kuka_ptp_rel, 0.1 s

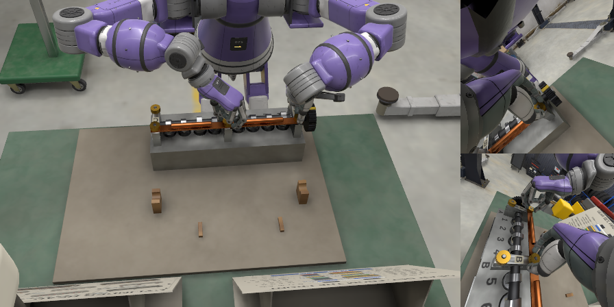R joints 128 54 -92 124 96 -55 6, 425 -64 156, 0 0 -100, 42 91 0, 26, tips 19 26 125, 24 67 125, 7 67 125, -10 41 57. L joints 131 29 -101 88 132 -112 -127, 420 125 159, 0 1 -100, 99 -17 0, 16, tips 14 -28 124, 23 -58 125, 7 -61 125, -11 -43 56. Torso joints 429. Base. Camera 1261 -134 1001, -65 6 -76, 8 100 1

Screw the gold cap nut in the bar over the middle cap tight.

R: PTP_REL {A1 -0.36, A2 -0.10, A3 0.33, A4 -0.62, A5 1.26, A6 -0.14, A7 -2.39}
R: GRIP(28.1)
R: SET_thumb({thumb_x -1.1, thumb_y -0.4, thumb_z 0.0})
R: SET_ring({ring_x 0.0, ring_y -0.5, ring_z 2.2})
L: GRIP(1.2)
